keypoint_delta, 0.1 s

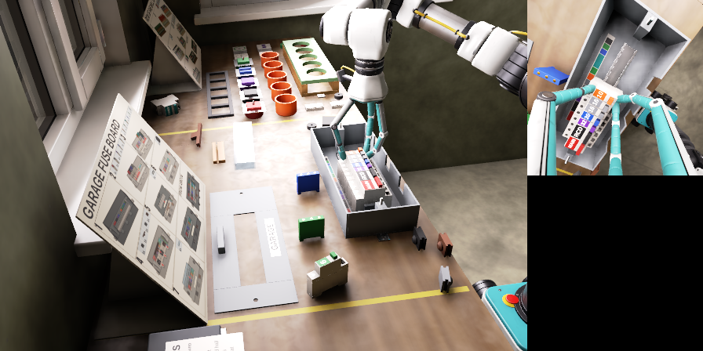R 202 595 957, 1 100 -1, 99 -1 12, 30, tips 0 -48 200, 6 6 199, -6 5 200. Base. Camera 666, -3 56 83, 100 6 0

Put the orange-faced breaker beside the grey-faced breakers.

R501497500513501502483501498t500510499i498496499m504493497 B500500500
